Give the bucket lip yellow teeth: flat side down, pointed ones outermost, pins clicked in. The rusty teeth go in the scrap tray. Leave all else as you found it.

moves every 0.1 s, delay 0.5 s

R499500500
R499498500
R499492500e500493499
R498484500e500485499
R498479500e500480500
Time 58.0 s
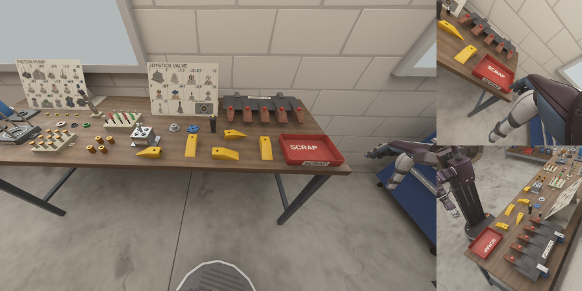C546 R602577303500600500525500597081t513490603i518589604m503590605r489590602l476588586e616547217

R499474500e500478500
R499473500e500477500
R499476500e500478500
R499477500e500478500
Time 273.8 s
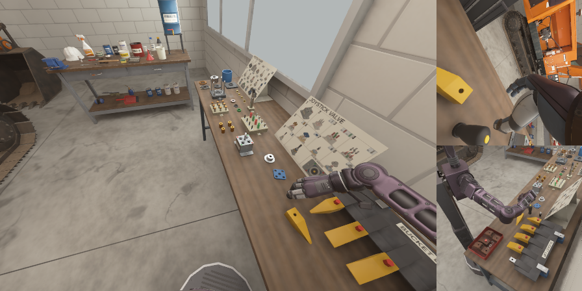C546 R575627309488590541404500471057t513505604i520574605m505574605r492534555l482533550e613576236

R499515499
hold
hold
hold
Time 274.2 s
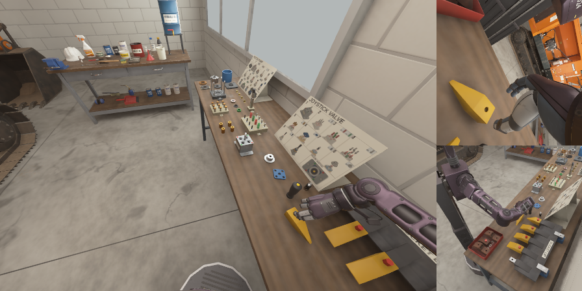C546 R578638298486593533408500461057t513505604i520574605m505574605r492534555l482533550e613578233

hold
hold
R499500501
hold
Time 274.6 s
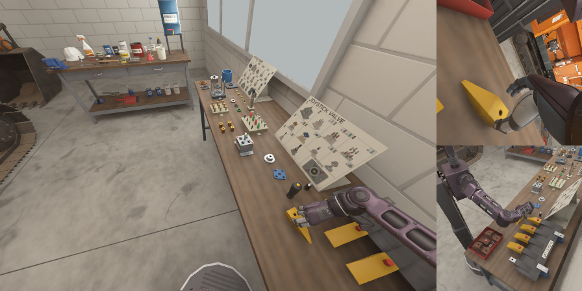C546 R579646296486594532408500460057t513505604i520574605m505574605r492534555l482533550e611582233

hold
R499499500
hold
R499501500
R499509500500501500500
R499517500
R499523499500501500500
R499525499t500506500i500495500m500495500
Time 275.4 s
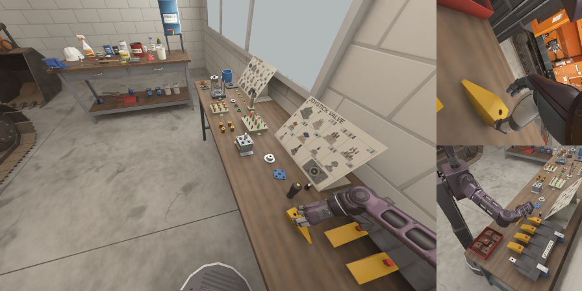C546 R579646297486594532408500460057t513505604i520574605m505574605r492534555l482533550e611582233

R499521500e496508506
R499515500t500506500i500495500m500495500
R499508500t500505500i500495500m500495500
Rt500504500i500495500m500495500
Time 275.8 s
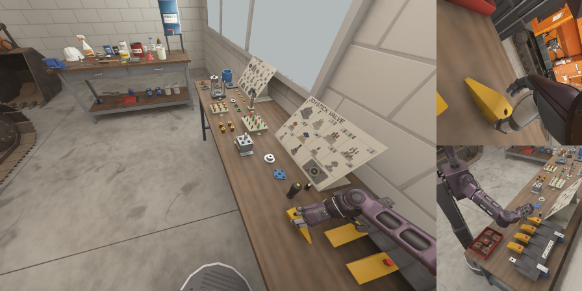C546 R579651297486594532408500461057t513505604i520574605m505574605r492534555l482533550e610584234

Rt500499500i500495500m500495500
Ri500495500m500499500
Rt500509499i500497499m500496498
Rt502527495i499488498m500488496r500500498l501500499
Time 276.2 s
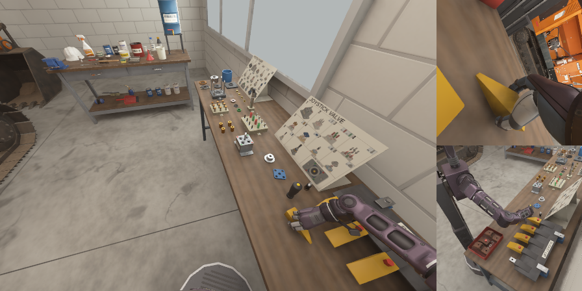C546 R579659297486594532408500461044t513511604i520568605m505567605r492534555l482533550e608587236

Rt504540486i498480495m500481493l501500498
Rt505542483i498478494m499479492r500500497
Rt505542482i498476493m499477491l500500498
Rr500500498l500500498
Rr500500498
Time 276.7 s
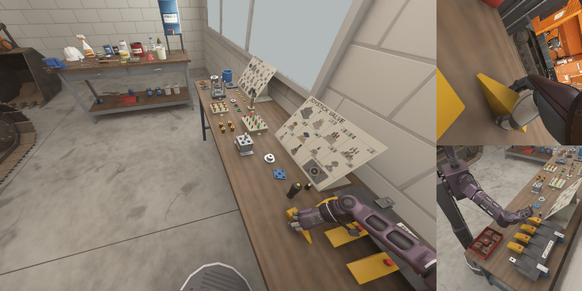C546 R579659297486594532408500461040t512512604i520565605m505565605r492534555l482533550e608587236

Rr500500498l500500498
hold
Rr500500498l500501498
hold
hold
